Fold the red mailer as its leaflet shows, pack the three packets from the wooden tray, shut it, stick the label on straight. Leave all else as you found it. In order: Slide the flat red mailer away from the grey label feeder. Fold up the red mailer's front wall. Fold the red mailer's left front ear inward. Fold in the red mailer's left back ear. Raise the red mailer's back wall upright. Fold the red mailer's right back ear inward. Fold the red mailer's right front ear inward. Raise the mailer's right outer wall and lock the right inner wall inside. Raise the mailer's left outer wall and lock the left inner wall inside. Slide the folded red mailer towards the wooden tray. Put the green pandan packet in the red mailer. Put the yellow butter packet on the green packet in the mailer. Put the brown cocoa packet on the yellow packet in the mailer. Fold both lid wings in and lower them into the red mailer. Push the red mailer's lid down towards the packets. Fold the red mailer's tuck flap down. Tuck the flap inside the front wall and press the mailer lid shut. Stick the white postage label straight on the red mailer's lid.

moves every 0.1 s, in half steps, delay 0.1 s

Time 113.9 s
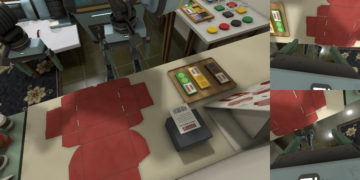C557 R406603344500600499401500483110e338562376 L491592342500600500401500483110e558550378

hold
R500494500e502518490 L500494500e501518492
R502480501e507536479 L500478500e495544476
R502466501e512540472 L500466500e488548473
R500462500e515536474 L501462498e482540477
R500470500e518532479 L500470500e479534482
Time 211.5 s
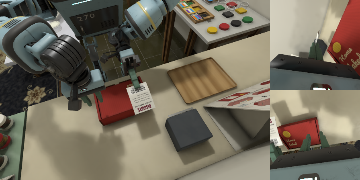C557 R459611312500600500406500466030e393557352 L494608325532526409492596525000e539558404

L407524541
L419528527e431524469
L441526512500498500500
L468516504
L490512502
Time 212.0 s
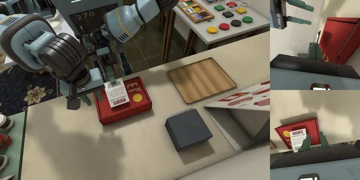C557 R459610312501600500406500466030e393554352 L472613333532526409491597524000e522564395

hold
hold
R532508507 L499514502
R563518516 L498530504500502500500
R572534520 L500536504
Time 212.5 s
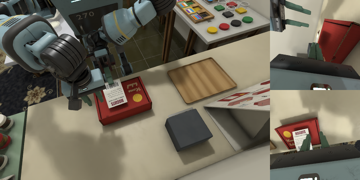C557 R461611312501600500406500466030e396556352 L470616334532526409491597525000e521566395

R561548515 L498536504
R542564509 L497532503
R524570506 L497524501
R512558503
R504538500 L500498500500500500518
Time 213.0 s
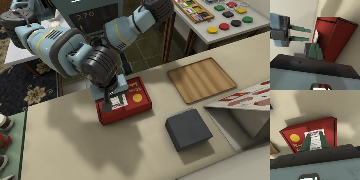C557 R475625316500600500406500466030e409565355 L470624335532526409492597525000e519572394

R501518498 L501486498
L501482498
L500488500
R500510500500500500500 L498496506
L492498523
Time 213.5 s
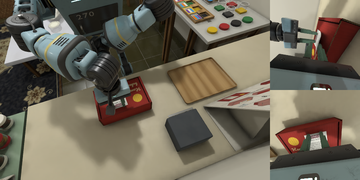C557 R476629316500600500406500466030e410567356 L470622334532526409492597525018e520571394

L487498540
L484504548e487506495
Re499502497 L484512543e483506493
L492528523
R499508502 L499536502
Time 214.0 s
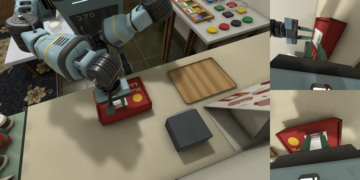C557 R476629316500600499406500467030e410567355 L467623344532526409492597525018e518572393

R493510517 L502530496
R488510534
R484510543
R484510548 L503500497
R482510547
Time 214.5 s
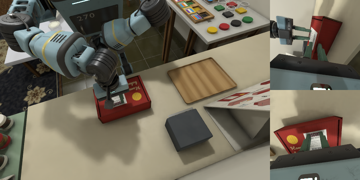C557 R474629321501600498406500466030e404565353 L466628345532526409492597525018e516576393

R484512548
R484510548e474490494
R483510551 L502500494
R481510551504502502500
R483510545
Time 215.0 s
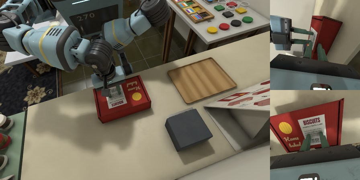C557 R470630332501600498406500466030e396562351 L466628345532526409492597525018e517576393

R489510530
hold
hold
hold
R493466497
